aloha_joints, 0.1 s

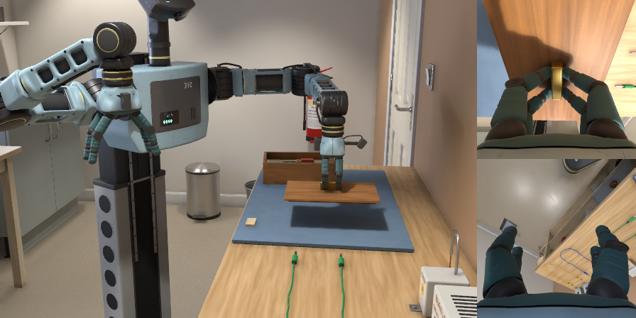R joints 138 86 -108 111 -76 116 139, 364 -406 1134, 0 0 -100, 36 93 0, 112, tips 19 -66 131, 19 66 131, -19 66 131, -19 -66 131. L joints 93 43 -97 93 -88 84 -10, 514 190 948, 1 0 -100, 51 -86 1, 9, tips 18 13 130, 19 -12 131, -19 -12 131, -19 13 130. Torso joints 701. Base. Camera 1220 -1093 1393, -61 75 -25, 78 63 -1
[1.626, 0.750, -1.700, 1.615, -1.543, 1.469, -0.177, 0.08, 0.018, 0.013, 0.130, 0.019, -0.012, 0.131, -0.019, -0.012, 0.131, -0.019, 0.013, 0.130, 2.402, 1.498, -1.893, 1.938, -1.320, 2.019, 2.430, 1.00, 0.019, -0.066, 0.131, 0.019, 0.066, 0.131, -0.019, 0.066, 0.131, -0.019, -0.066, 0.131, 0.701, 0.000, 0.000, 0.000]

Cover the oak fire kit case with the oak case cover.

[1.655, 0.974, -1.692, 1.783, -1.533, 1.510, -0.226, 0.00, 0.018, -0.010, 0.118, 0.019, 0.023, 0.107, -0.019, 0.021, 0.108, -0.019, -0.020, 0.109, 2.399, 1.504, -1.897, 1.946, -1.326, 2.013, 2.429, 1.00, 0.019, -0.066, 0.131, 0.019, 0.066, 0.131, -0.019, 0.066, 0.131, -0.019, -0.066, 0.131, 0.704, 0.000, 0.000, 0.000]
